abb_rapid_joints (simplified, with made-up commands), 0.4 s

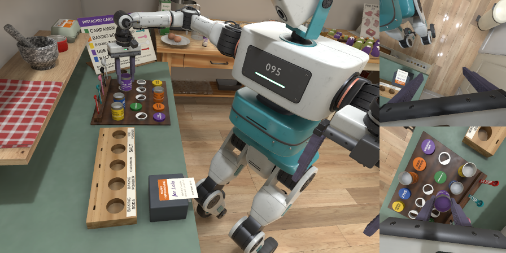R joints 101 106 -100 98 -93 91 -89, 281 -608 128, 0 -1 -100, 99 -16 0, 49. L joints 117 66 -84 116 -65 112 -125, 348 301 331, 0 0 -100, 0 100 0, 128. Torso joints 289. Base. Camera 757 314 684, -56 -56 -62, -76 64 11
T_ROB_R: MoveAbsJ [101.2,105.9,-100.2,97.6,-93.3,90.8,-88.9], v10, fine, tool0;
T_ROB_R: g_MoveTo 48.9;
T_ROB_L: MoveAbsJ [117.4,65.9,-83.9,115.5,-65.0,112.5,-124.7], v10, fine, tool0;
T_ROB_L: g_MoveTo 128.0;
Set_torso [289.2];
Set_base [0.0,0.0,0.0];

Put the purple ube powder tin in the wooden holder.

T_ROB_R: MoveAbsJ [104.8,97.1,-101.3,105.0,-91.0,93.7,-74.2], v300, fine, tool0;
T_ROB_R: g_MoveTo 38.9;
T_ROB_L: MoveAbsJ [117.2,66.1,-84.0,115.8,-65.2,112.1,-124.7], v10, fine, tool0;
Set_torso [291.8];
